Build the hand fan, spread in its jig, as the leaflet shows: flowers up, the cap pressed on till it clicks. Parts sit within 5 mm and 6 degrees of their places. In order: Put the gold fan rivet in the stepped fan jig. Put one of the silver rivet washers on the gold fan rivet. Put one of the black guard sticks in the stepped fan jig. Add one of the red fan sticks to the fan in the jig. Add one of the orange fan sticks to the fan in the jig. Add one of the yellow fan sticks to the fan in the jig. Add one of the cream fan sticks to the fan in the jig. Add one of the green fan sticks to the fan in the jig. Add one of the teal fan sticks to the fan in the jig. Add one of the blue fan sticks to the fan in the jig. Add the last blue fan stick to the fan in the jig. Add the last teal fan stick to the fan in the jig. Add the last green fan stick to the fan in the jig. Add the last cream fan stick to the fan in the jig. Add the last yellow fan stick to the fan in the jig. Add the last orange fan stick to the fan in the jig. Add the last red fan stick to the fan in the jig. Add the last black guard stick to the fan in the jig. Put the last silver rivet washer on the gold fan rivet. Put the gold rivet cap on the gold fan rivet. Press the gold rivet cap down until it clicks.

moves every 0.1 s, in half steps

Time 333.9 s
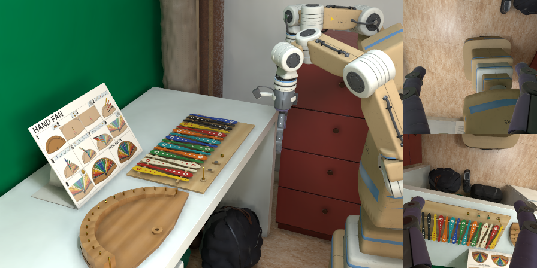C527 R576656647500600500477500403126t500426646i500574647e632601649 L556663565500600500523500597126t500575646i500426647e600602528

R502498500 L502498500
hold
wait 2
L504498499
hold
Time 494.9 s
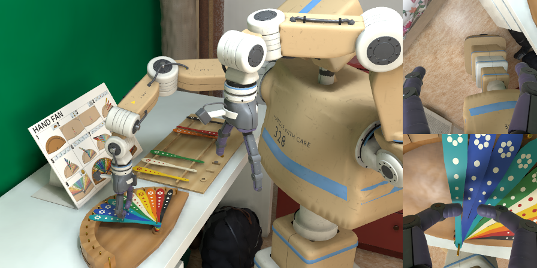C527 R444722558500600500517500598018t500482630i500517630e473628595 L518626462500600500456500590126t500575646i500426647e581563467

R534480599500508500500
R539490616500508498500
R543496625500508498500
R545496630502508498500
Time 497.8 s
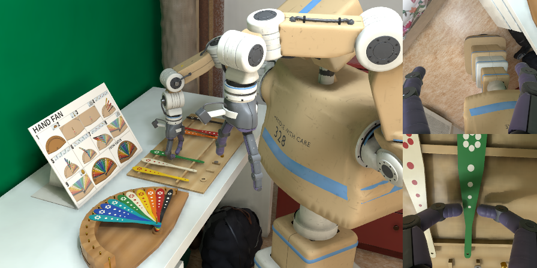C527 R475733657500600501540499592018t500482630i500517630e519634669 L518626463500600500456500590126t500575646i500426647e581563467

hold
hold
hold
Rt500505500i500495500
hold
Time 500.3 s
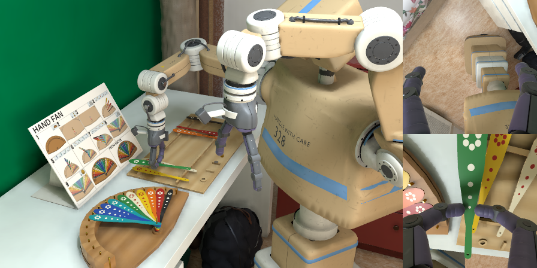C527 R461718615500600500524500597012t500485630i500514630e493631652 L518626463500600500456500590126t500575646i500426647e581563467

R462486370500484500500e420466391
R463492374498484500500e432470389
R459494373498486502500
R461496373500486502500
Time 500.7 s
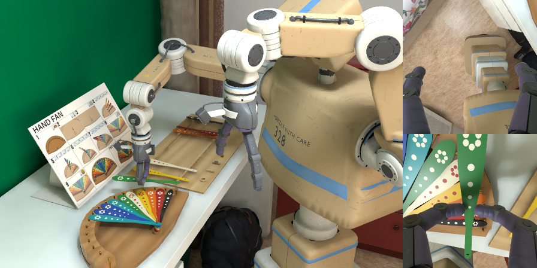C527 R452717587500600501513499599012t500485630i500514630e478625628 L518626463500600500456500590126t500575646i500426647e581563467

R464498378500486500500
R464500380498486502500
R469502389498486502500
R474502406500488502500
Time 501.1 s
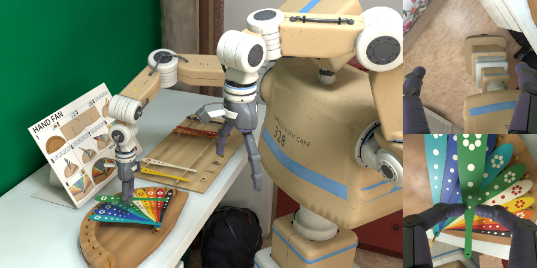C527 R444718562501600500503500600012t500485630i500514630e473626602 L518626463500600500456500590126t500575646i500426647e581563467

R478502427500490502500
R486500453
R494498475t500504498i500496499
R499498492500498502500
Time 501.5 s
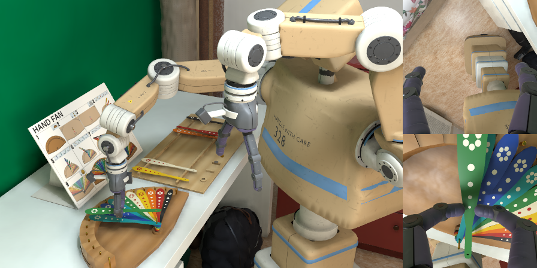C527 R440718551500600500498500600012t500485630i500514630e474628588 L518626463500600500456500590126t500575646i500426647e581563467

hold
R502496500500500502500
hold
hold
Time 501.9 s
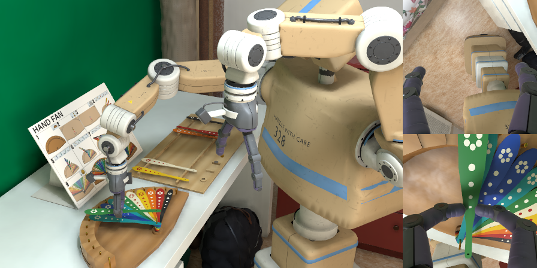C527 R440718550500600500497500600012t500486630i500514631e474628588 L518626463500600500456500590126t500575646i500426647e581563467

hold
hold
R504498503
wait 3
R504496499
R505498495
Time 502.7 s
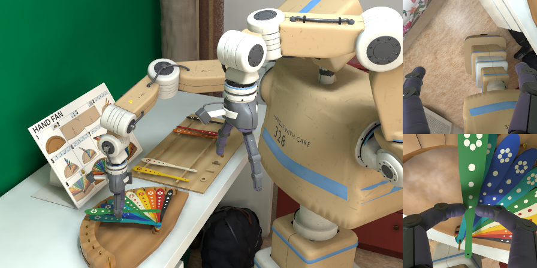C527 R440718551500600500498500600012t500486630i500514631e474628588 L518626463500600500456500590126t500575646i500426647e581563467

R506498491
R506498489500502500500
R506498489
R506500489
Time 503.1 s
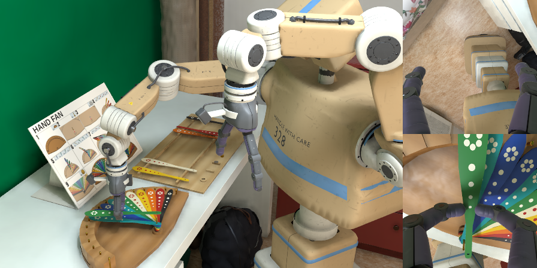C527 R441719548500600500498500600012t500486630i500514631e474628586 L518626463500600500456500590126t500575646i500426647e581563467

R506500489
R503500492
R503500496
R504502499
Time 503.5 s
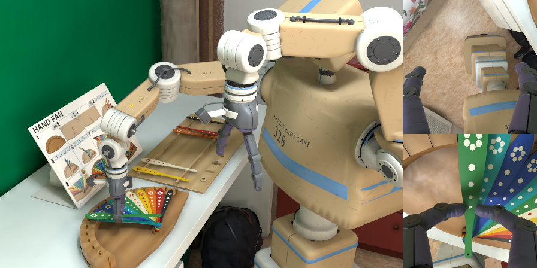C527 R441719547500600500498500600012t500486630i500514631e474629584 L518626463500600500456500590126t500575646i500426647e581563467

R504504501
R504506501
R504508501
R504508501
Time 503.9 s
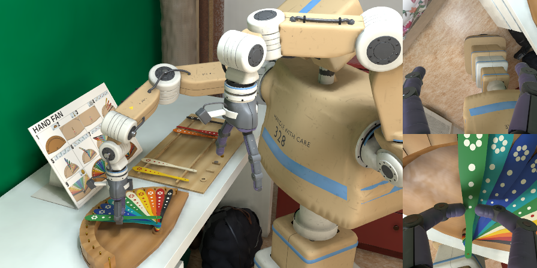C527 R441721546500600500498500600012t500486630i500514631e475630584 L518626463500600500456500590126t500575646i500426647e581563467

R502508500
R502508502
R504508503
R504508501
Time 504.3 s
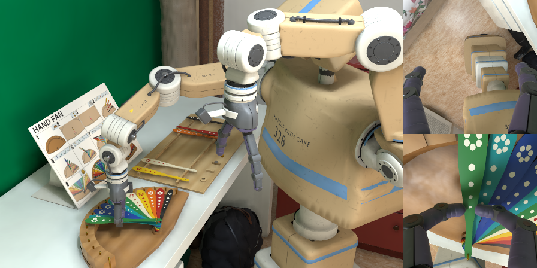C527 R441724547500600500498500600012t500486630i500514631e475632583 L518626463500600500456500590126t500575646i500426647e581563467

R504508501
R504506501
hold
hold
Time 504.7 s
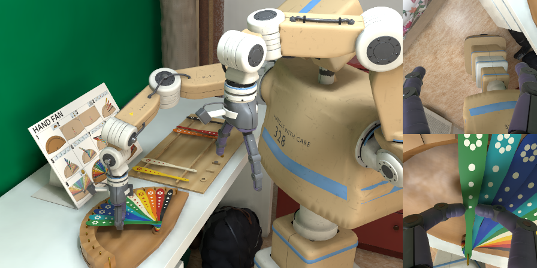C527 R441726547500600500498500600012t500486630i500514631e475633583 L518626463500600500456500590126t500575646i500426647e581563467

hold
Rt500502498i500494497
Rt500501499i500496498
Rt500501500i500499500
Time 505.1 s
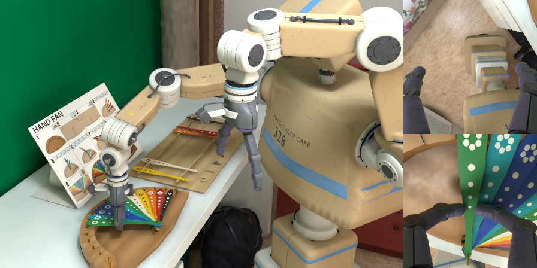C527 R441726546500600500498500600012t500486630i500514631e475633583 L518626463500600500456500590126t500575646i500426647e581563467

Rt500499500i500502500
Rt500497500i500504500
hold
hold
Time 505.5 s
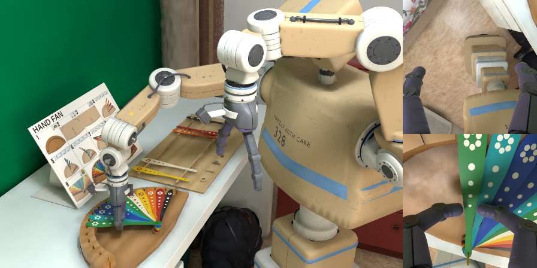C527 R441726547500600500498500600018t500483630i500517631e475633583 L518626463500600500456500590126t500575646i500426647e581563467

Rt500499500
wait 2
R504490501
R505482507
R508474522500502500500
